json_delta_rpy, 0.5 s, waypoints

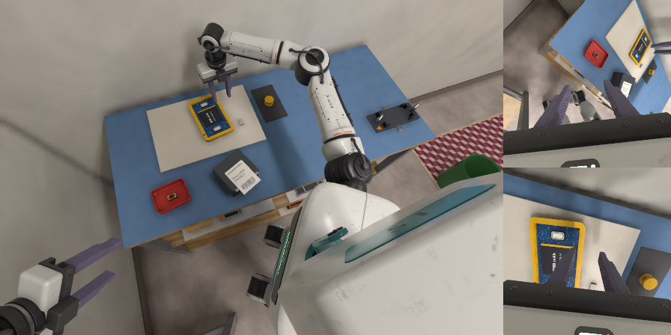R 524 -498 924, 1 0 -100, -71 -71 0, 49. L 500 140 1131, 1 -50 -86, 2 -86 50, 70. Base. Camera 217 52 1675, 11 -37 -92, -94 -33 1

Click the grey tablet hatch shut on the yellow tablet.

{"right": {"position": {"x": -144.5, "y": -65.8, "z": -4.2}, "rotation": {"roll": 0.2, "pitch": 0.5, "yaw": -3.9}, "grip": 0.43}, "left": {"position": {"x": 0.0, "y": -0.1, "z": -0.4}, "rotation": {"roll": 0.1, "pitch": 0.0, "yaw": 0.0}}, "base": {"forward": -0.1, "left": 0.1, "turn_left": 0.0}}
